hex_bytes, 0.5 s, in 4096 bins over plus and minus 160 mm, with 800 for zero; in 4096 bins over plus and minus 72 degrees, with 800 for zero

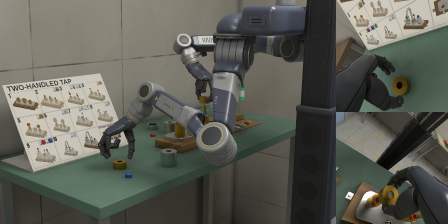R 147 318 1798, 0 100 0, 70 0 -72, 38, tips 16 20 124, 24 72 125, 6 72 125, -10 43 56, -22 42 51. L -160 441 1434, 0 100 0, 98 0 -18, 59, tips 15 -10 124, 24 -83 125, 7 -84 125, -10 -40 66, -21 -39 59. Base. Camera 487, 0 20 98, 100 0 0

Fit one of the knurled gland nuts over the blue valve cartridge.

7FD7F99DD7F47F97FEC30800800800800800800800800800800800800800800800800800800800800800640800800800800800800800800800800800800800800800800800800
